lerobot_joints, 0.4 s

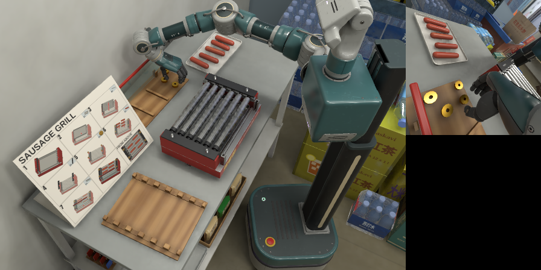R joints 92 39 -114 50 -70 111 7, 541 -364 63, -1 0 -100, -100 -1 1, 38, tips 15 20 124, 21 73 125, 4 73 126, -13 74 122, -28 76 109. Torso joints 624. Base. Camera 479 815 1196, -3 -61 -79, -100 4 1
{"j1.pos": 91.6, "j2.pos": 39.5, "j3.pos": -113.6, "j4.pos": 49.6, "j5.pos": -69.6, "j6.pos": 110.8, "j7.pos": 7.1, "grip.pos": 39, "thumb_x.pos": 15.3, "thumb_y.pos": 20.4, "thumb_z.pos": 124.5, "index_x.pos": 21.0, "index_y.pos": 73.2, "index_z.pos": 125.5, "middle_x.pos": 3.9, "middle_y.pos": 72.9, "middle_z.pos": 125.6, "ring_x.pos": -12.5, "ring_y.pos": 73.9, "ring_z.pos": 122.0, "little_x.pos": -27.7, "little_y.pos": 76.1, "little_z.pos": 108.9, "t1.pos": 624.2, "forward.pos": 0.0, "left.pos": 0.0, "turn_left.pos": 0.0}

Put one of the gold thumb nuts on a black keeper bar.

{"j1.pos": 91.4, "j2.pos": 39.6, "j3.pos": -113.1, "j4.pos": 49.8, "j5.pos": -68.8, "j6.pos": 110.2, "j7.pos": 8.8, "grip.pos": 39, "thumb_x.pos": 15.4, "thumb_y.pos": 20.2, "thumb_z.pos": 124.9, "index_x.pos": 21.1, "index_y.pos": 72.6, "index_z.pos": 125.5, "middle_x.pos": 3.9, "middle_y.pos": 72.9, "middle_z.pos": 125.7, "ring_x.pos": -12.6, "ring_y.pos": 73.8, "ring_z.pos": 122.0, "little_x.pos": -27.6, "little_y.pos": 75.9, "little_z.pos": 108.9, "t1.pos": 624.0, "forward.pos": 0.0, "left.pos": 0.0, "turn_left.pos": 0.0}
